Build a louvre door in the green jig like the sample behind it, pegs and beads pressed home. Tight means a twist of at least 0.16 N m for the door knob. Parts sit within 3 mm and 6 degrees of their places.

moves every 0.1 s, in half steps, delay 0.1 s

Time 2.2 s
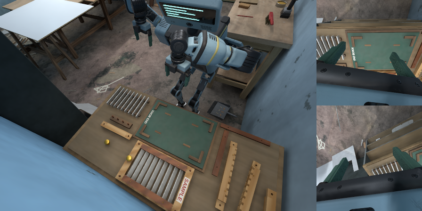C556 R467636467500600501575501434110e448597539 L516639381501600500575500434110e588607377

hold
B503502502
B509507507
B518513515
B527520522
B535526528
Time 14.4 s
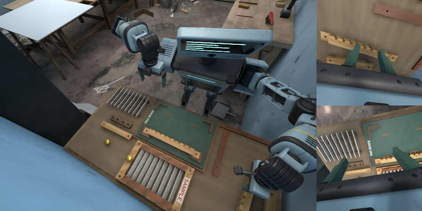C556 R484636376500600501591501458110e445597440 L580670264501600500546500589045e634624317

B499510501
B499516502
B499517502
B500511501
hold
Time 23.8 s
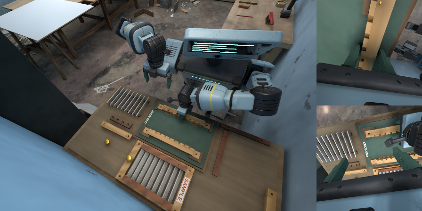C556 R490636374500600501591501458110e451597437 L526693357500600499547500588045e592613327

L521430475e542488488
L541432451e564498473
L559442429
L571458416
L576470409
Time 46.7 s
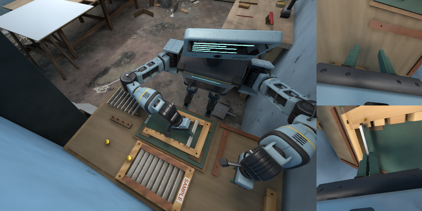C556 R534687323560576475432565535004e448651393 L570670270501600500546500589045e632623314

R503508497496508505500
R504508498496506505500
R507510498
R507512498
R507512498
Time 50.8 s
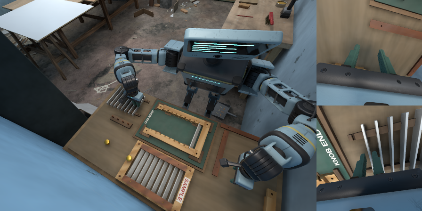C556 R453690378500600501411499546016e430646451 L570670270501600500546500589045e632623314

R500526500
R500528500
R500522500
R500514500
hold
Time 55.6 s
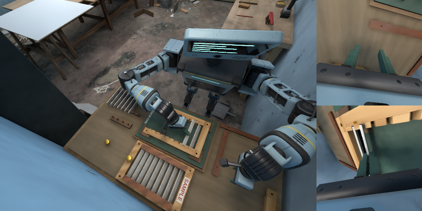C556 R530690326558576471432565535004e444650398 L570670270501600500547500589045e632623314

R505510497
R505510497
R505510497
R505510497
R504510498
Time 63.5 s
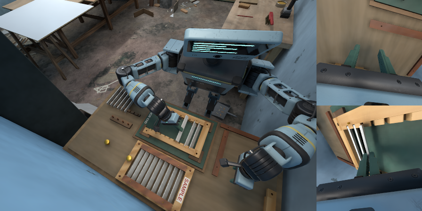C556 R521686331559577476432564535004e440649405 L570670270501600500546500589045e632623314

R505508497
R504508495
R501506496
R501506496499504502500
R503506497495508503500
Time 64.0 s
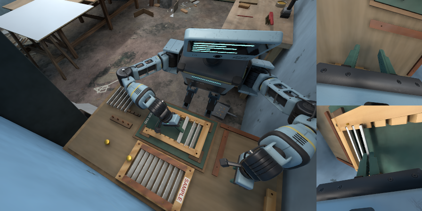C556 R522688330559577475432564535004e441650403 L570670270501600500546500589045e632623314

R505508497495506503500
R507510498
R507510498
R505510497
R505510497
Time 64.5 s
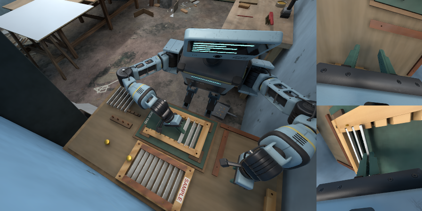C556 R524690329557577471432564536004e441650403 L570670270501600500546500589045e632623314

R507510498
R507510498
R505510497
R505510497
hold
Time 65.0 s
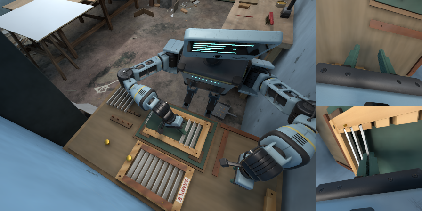C556 R525692328557577471432564536004e442651401 L570670270501600500546500589045e632623314

R501504498
hold
hold
R500500500500500500500
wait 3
R500500500500500500512
hold
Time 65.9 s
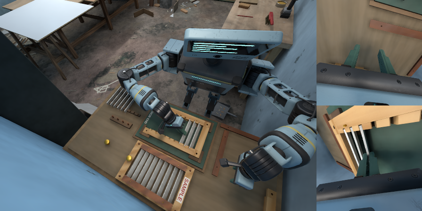C556 R526693328557577471432564536004e442651401 L570670270501600500546500589045e632623314

hold
hold
R497496500
R484480507
R467464517502500501500
R446458533504500508500
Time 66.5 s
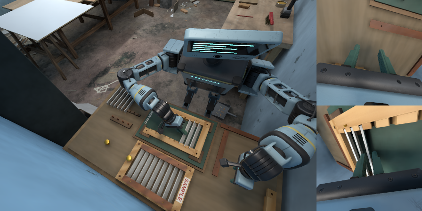C556 R524691329557577471432564536016e441650402 L570670270501600500546500589045e632623314

R429464548507500514500
R412470559510500519500
R400480567513498522500
R394486573513498522500e476478579 Le500500500
R392492576512500523500e481482578
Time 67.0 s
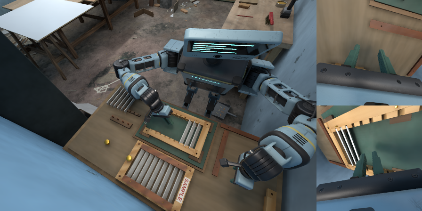C556 R504682342546586476424552539016e434645418 L570670270501600500546500589045e632623314

R392496576514500524500e486488577
R392498576515500526500
R392502576515500526500
R390506575514500524500
R389510577514500524500
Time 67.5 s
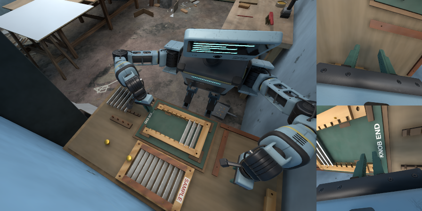C556 R474681362526596487415529544016e430642439 L570670270501600500546500589045e632624314

R392514576514500524500
R394520573514500524500
R402530567512498523500
R426538551510500519500
R455538532508500512500
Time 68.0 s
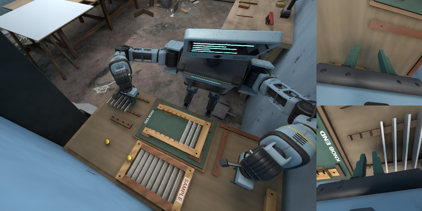C556 R446685381505600497411506546016e430647457 L570670270501600500546500589045e632624314

R480524515
hold
hold
R500502497
R500512497
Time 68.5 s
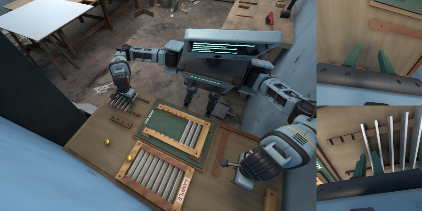C556 R440690385500600501411500546016e431648461 L570670270501600500546500589045e632624314

R500524500
R500528500e500500503
R500524500499500502500e499498502
R500514500e500500500
hold
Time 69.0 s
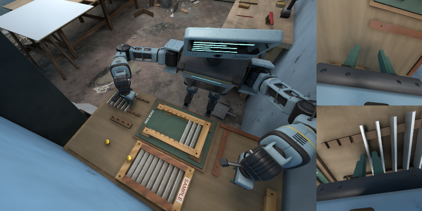C556 R440696385499600501411499546016e431649461 L570670270501600500547500589045e632623314

R500498500500500500500
hold
R500500500500500500484
hold
hold
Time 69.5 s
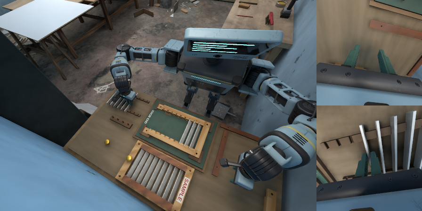C556 R440696385499600501411499546004e431649461 L570670270501600500546500589045e632623314

hold
R500498500
R500484500
R503468497
R517456486498500496500
R537452474496500489500
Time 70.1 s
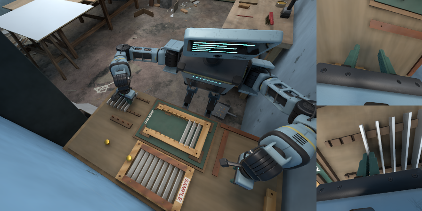C556 R440691385500600500411500546004e431648461 L570670270501600500546500589045e632623314

R564456455491500482500e496480461
R585466438490500478500e497476448
R596478429489498475500
R599484429491498474500
R602488428488500474500
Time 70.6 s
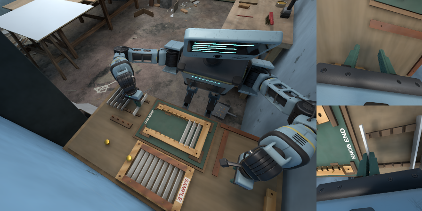C556 R461682370518598493412519544004e430644449 L570670270501600500546500589045e632624314

R602494428486500473500
R602498428486500473500e507498435
R600500427488500474500e508500434
R600502427488500474500e511508431
R599506429488500474500e514512433
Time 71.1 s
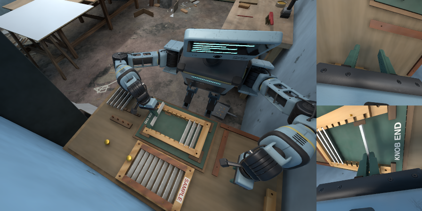C556 R489681351541590483420544541004e431643430 L570670270501600500546500589045e632624314

R599512432489500475500e517514433
R592516436490500478500
R574520449491500482500
R549520466493500486500
R523512482
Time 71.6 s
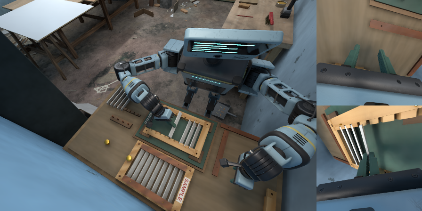C556 R512685335557579477430562537004e436647412 L570670270501600500546500589045e632623314

hold
R500502500
hold
hold
R501504498
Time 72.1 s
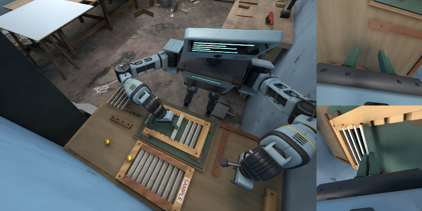C556 R514686334559577476432563536004e437649410 L570670270501600500546500589045e632623314

R504508498498500499500
R504508498
R504508498
R504508495
hold
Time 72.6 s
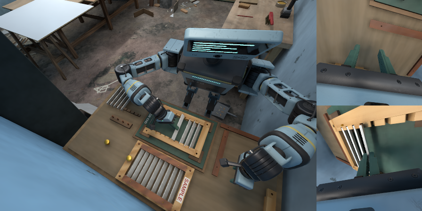C556 R515687334559576475432564535004e437650410 L570670270501600500546500589045e632623314

R501506496497504503500
R503508497493506505500
R505508497
R507510498499502502500
R508510496
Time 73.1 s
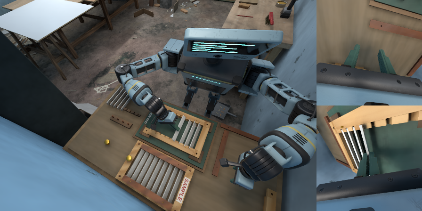C556 R516689333557577471432564535004e437650410 L570670270501600500546500589045e632623314

R507510498
R505510497
R505510497
R505510497
R505510497
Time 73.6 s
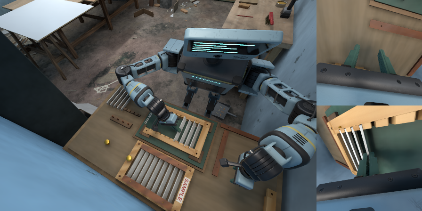C556 R518692332557577471432564536004e438651408 L570670270501600500546500589045e632623314

R505508497
R504506498
hold
hold
R500502500500500500512
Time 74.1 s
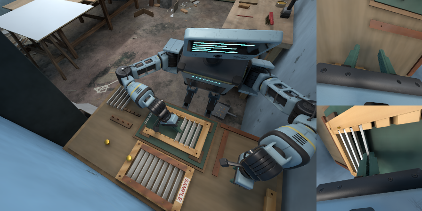C556 R519693331557577470432564536004e439651407 L570670270501600500547500589045e632623314

hold
hold
hold
R493488505
R480470512
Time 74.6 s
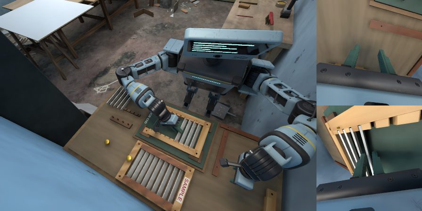C556 R519693331557577471432564536016e439651407 L570670270501600500546500589045e632623314

R460460523502500504500
R440460538505498509500e480470549
R421466551508498515500
R405474564512500520500
R396482572512500523500
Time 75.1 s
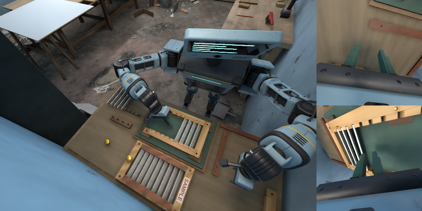C556 R503683341550583474427556538016e434646418 L570670270501600500546500589045e632624314

R392488574512500523500
R392494574514500524500e488490576
R393496575515500526500e492490572
R392498576515500526500e496496567
R390504575514500524500e499502567
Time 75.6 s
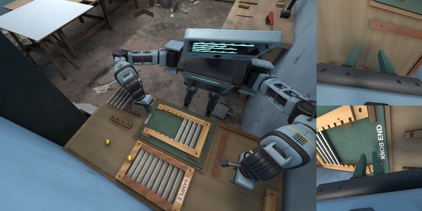C556 R474680361530594484417534543016e430643438 L570670270500600500546500589045e632624314

R389508577514500524500
R389510577514500524500
R392516574514500524500
R394526573515500523500
R411534563512500520500
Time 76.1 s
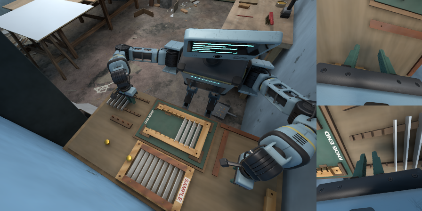C556 R445683381510599495412511546016e430646456 L570670270501600500546500589045e632624314

R438540542508500515500
R465532523507500511500
R485516508
hold
hold
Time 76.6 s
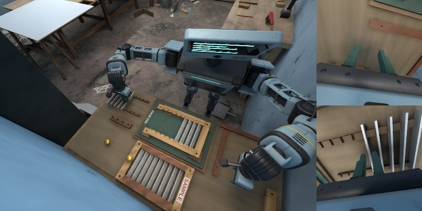C556 R433690389500600501411499546016e432649464 L570670270501600500546500589045e632624314

R501514498
R501526498
R500530500
R502524501
R500514500
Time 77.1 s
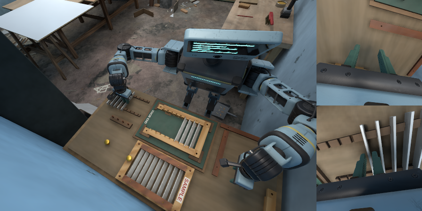C556 R433695389500600501411499546016e432650465 L570670270501600500546500589045e632624314

hold
hold
hold
R500498500500500500484
hold
R500500500
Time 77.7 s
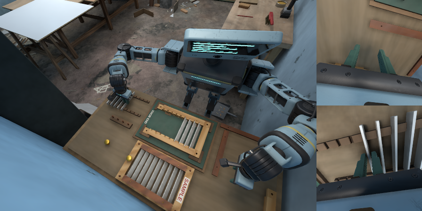C556 R433696389500600501411499546006e432650465 L570670270501600500546500589045e632624314

hold
R500492500
R500476500
R511462493497500497500
R525454482496498492500
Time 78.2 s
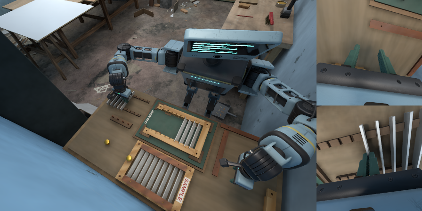C556 R433693389500600501411500546004e432650465 L570670270501600500546500589045e632624314

R551454464494498485500e496480471
R576462444491500480500e495476456
R593470432490500478500
R599480429489500475500
R600486427488498474500
